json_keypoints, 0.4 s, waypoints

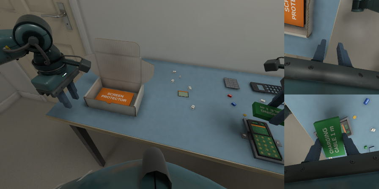R 371 -368 138, 1 0 -100, 92 -39 1, 51. L 377 253 139, -1 1 -100, -99 17 1, 28. Base. Head 4 46. Camera 110 6 460, 69 5 -72, 7 -100 0
{"right": {"points": [370.4, -367.9, 257.7, 338.8, -354.1, 137.4, 404.1, -381.6, 138.0]}, "left": {"points": [378.1, 252.3, 259.4, 353.3, 257.6, 139.6, 401.1, 249.3, 139.1]}, "base": [0.0, 0.0, 0.000], "head": [0.072, 0.802]}

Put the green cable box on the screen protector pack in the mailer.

{"right": {"points": [380.0, -266.4, 266.9, 347.1, -269.1, 146.7, 414.7, -262.7, 147.2]}, "left": {"points": [378.1, 252.5, 259.4, 353.3, 257.8, 139.6, 401.0, 249.5, 139.2]}, "base": [0.0, 0.1, 0.000]}
